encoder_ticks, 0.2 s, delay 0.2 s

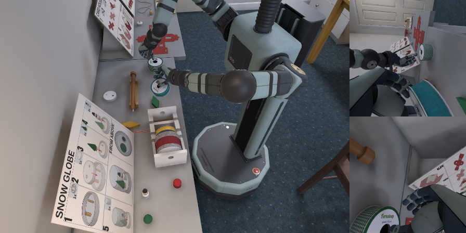R joints 139 22 17 120 64 -4 27, 412 -367 72, -32 -15 -94, 60 -80 -7, 39, tips 12 13 105, 18 65 106, 3 65 105, -10 65 102. L joints 119 18 52 119 -5 17 -109, 434 -115 126, 55 -35 -76, 23 94 -27, 24, tips 12 -20 104, 18 -58 106, 3 -56 105, -10 -51 102. Torso joints 653. Base. Camera 653 647 839, -23 -59 -77, -93 36 0
3631,2293,2245,3409,2778,2007,2358,39,12,13,105,18,65,106,3,65,105,-10,65,102,3399,2247,2639,3405,1991,2242,803,24,12,-20,104,18,-58,106,3,-56,105,-10,-51,102,653,0,0,2048

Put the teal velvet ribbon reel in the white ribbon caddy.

3633,2293,2245,3409,2778,2006,2357,39,13,13,105,18,65,106,3,65,105,-10,66,102,3457,2381,2656,3440,2073,2205,1070,9,13,-27,103,18,-51,104,3,-54,104,-10,-51,102,652,0,0,2048
